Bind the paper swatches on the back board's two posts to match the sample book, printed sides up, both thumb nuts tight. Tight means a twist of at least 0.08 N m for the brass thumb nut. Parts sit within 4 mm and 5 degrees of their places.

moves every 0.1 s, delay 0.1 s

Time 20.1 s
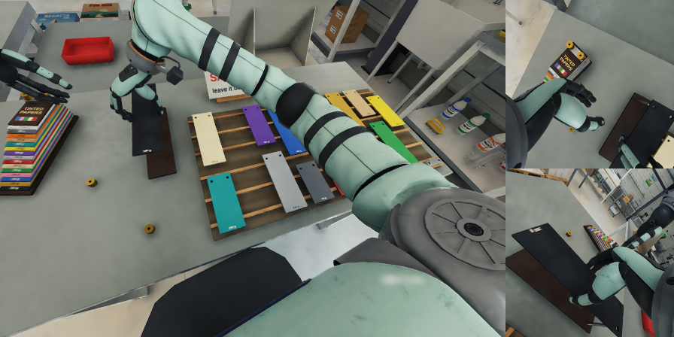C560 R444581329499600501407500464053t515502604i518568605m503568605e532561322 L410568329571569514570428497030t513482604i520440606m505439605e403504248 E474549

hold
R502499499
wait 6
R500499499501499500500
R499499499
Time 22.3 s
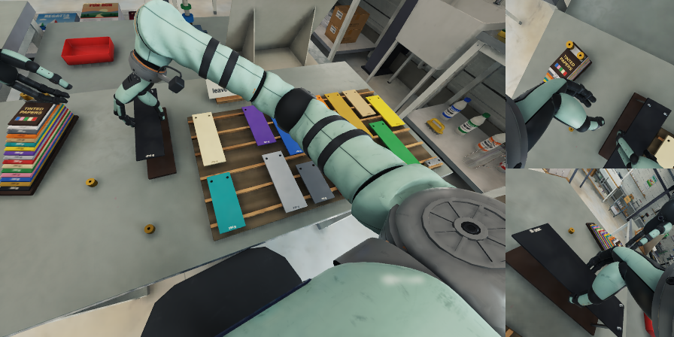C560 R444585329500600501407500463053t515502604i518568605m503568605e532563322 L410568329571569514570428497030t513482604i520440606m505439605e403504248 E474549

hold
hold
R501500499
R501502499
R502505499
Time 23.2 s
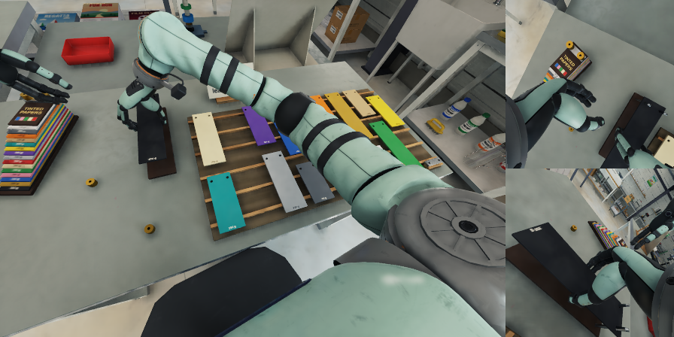C560 R444590329500600501407500463053t515502604i518568605m503568605e532567321 L410568329571569514570428497030t513482604i520440606m505439605e403504248 E474549

R501510499
R501510499
R502510499
R502510499
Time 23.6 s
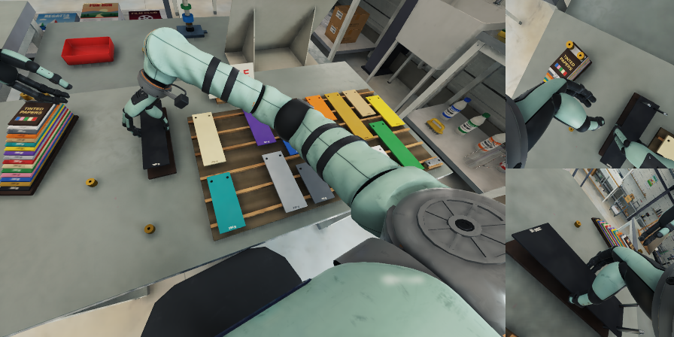C560 R444595329499600501407500463053t515502604i518568605m503568605e532569320 L410568329571569514570428497030t513482604i520440606m505439605e403504248 E474549

R501510499
R501507499
R501502499
hold
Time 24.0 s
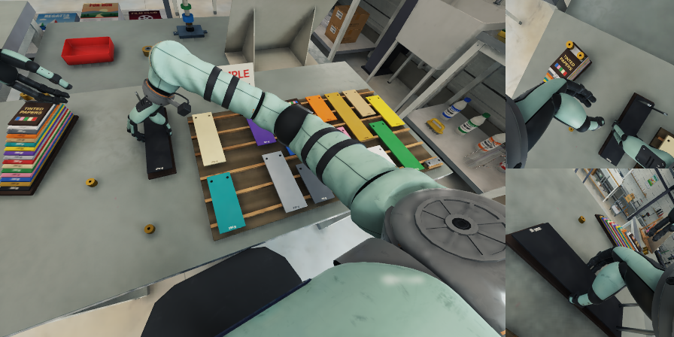C560 R444600329499600501407500463053t515502604i518568605m503568605e533572319 L410568329571569514570428497030t513482604i520440606m505439605e403504248 E474549

hold
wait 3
Rt500507500i500499500m500500501
R501499499t499500500i500499500m500499500
Rt500499500i500501500m500501500
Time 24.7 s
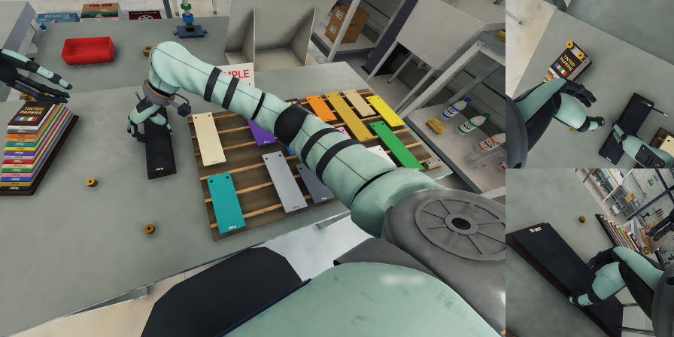C560 R444600329499600501407500463054t515502604i518569605m503569606e533572319 L410568329571569514570428497030t513482604i520440606m505439605e403504248 E474549

Rt500498500i500501500m500501499
Rt500498500i500502500m500502500
R501496499t500497500i500503500m500502500
R502490499t499496500i500508500m500508500
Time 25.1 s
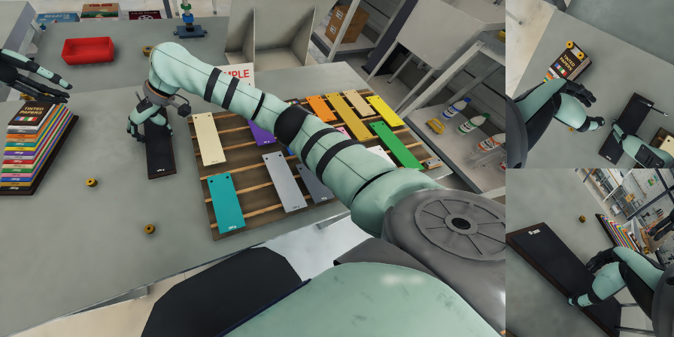C560 R444600329499600501407500463059t515499604i518571605m503571605e533572319 L410568329571569514570428497030t513482604i520440606m505439605e403504248 E474549

R505484501t498499500
R518482505t498502500
R532484510
R542487513
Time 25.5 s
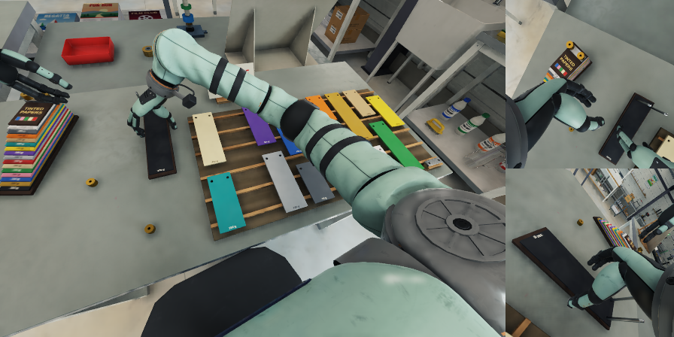C560 R451593332499600502407500464067t513499604i518578605m503578605e540570322 L410568329571569514570428497030t513482604i520440606m505439605e403504248 E474549

R549489515m500501500
R552493515
R552495513499501500500e541503500
R552497512e541503497
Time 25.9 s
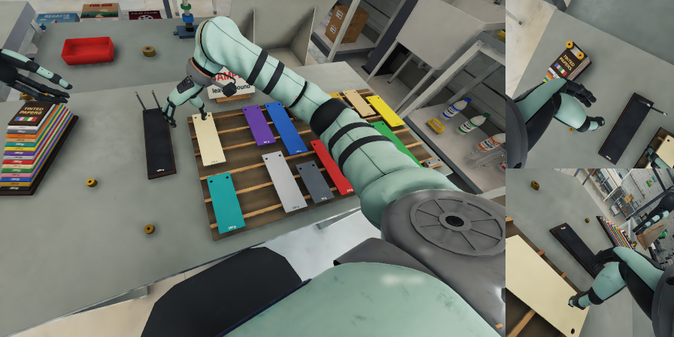C560 R473590338498600502407499464066t513500604i518578605m503578605e559570324 L410568329571569514570428497030t513482604i520440606m505439605e402504248 E474549

R552499511499500499500e540500495
R553499511e540498494
R553499510e539497492
R552500510e537496490
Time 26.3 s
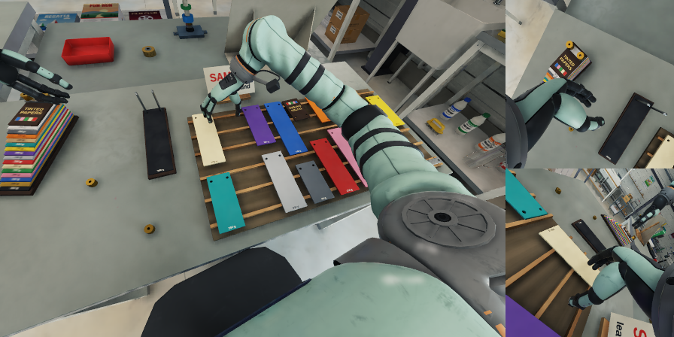C560 R496590344499600501407499464066t513500604i518578605m503578605e578569321 L410568329571569514570428497030t513482604i520440606m505439605e402504248 E474549

R552499511499501499500e535494488
R553499511e533494487
R553499510
R552500510
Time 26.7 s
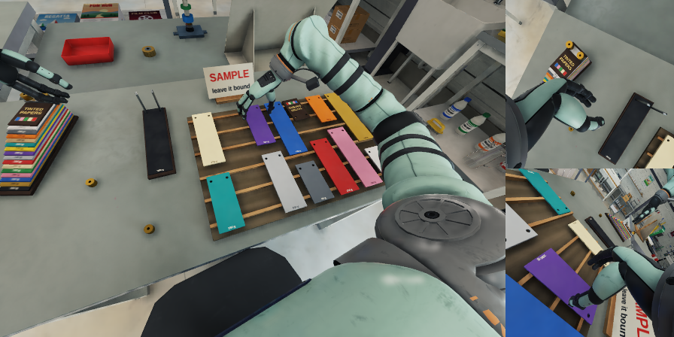C560 R516590348499600501406499465066t513500604i518578605m503578605e590567316 L410568329571569514570428497030t513482604i520440606m505439605e402504248 E474549

R552500511500501499500
R552499510
R552499510
R552499510
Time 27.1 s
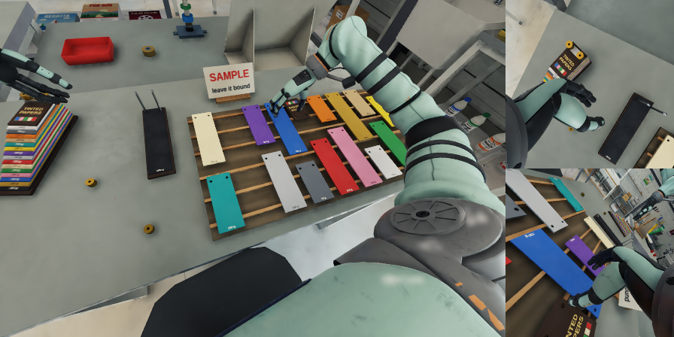C560 R539590354499600501406499466066t513500604i518578605m503579605e603563309 L410568329571569514570428497030t513482604i520440606m505439605e402504248 E474549

R552499510
R553499510
R552500510500501499500
R552500510
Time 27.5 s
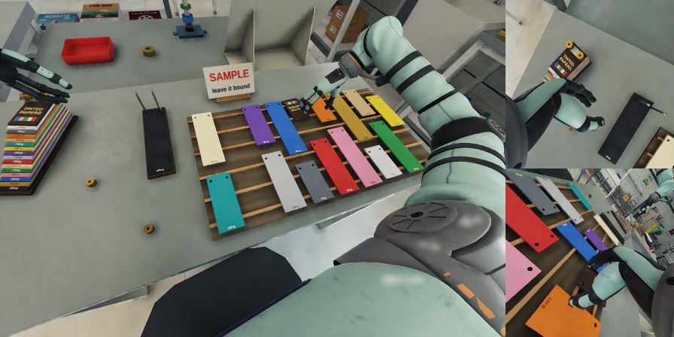C560 R565591360499600501406499467066t513500604i518578605m503579605e612557303 L410568329571569514570428497030t513482604i520440606m505439605e402504248 E474549

R552501510
R548503509
R542506508
R531507505
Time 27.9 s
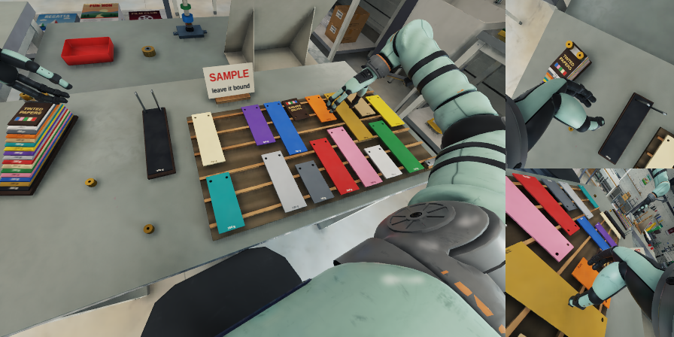C560 R586593364498600500406499467066t513500604i518578605m503579605e612555303 L410568329571569514570428497030t513482604i520440606m505439605e402504248 E474549

R520506502
R510503500
hold
hold
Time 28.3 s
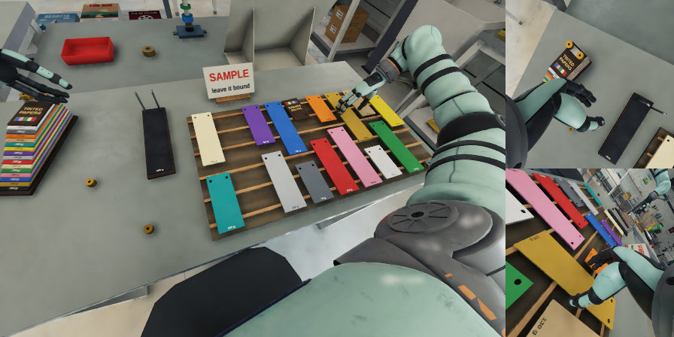C560 R591595365499600501406499467066t513500604i518578605m503579605e611555303 L410568329571569514570428497030t513482604i520440606m505439605e402504248 E474549

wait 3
R499498498
hold
R499498498
R499498498
hold
hold
